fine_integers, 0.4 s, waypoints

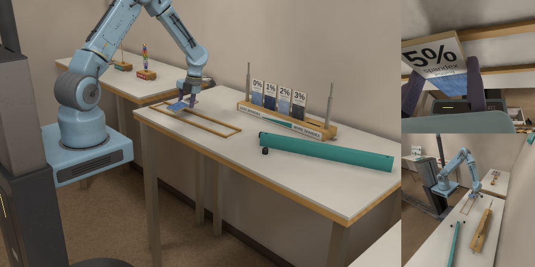R 522 -4 46, -13 6 -99, 7 -99 -7, 54. Base. Camera -458 -1183 616, 60 68 -41, 75 -66 0
52174,-419,4574,-30670,-1204,1974,5449,0,0,0

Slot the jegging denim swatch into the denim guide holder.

55448,-10260,8520,-27681,-2069,-2492,4539,-25,7,0
